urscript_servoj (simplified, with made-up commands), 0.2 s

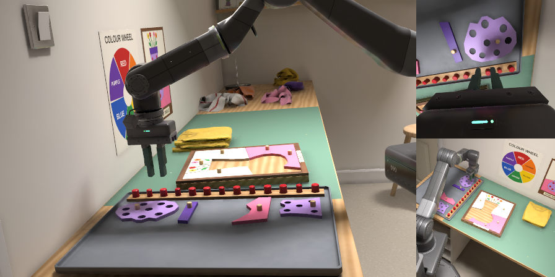R joints 8 66 46 0 69 -74, 732 -166 90, -1 0 -100, 91 -41 -1, 21. Torso joints 430. Base. Camera 733 960 420, -11 -97 -23, -98 14 -10
servoj([0.1463, 1.1461, 0.7975, -0.0059, 1.2048, -1.2904])
rq_move(206)
set_torso([0.430])
set_base([0.000, 0.000, 0.0000])

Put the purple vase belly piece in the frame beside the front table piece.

servoj([0.1039, 1.2383, 0.6260, -0.0031, 1.2801, -1.2491])
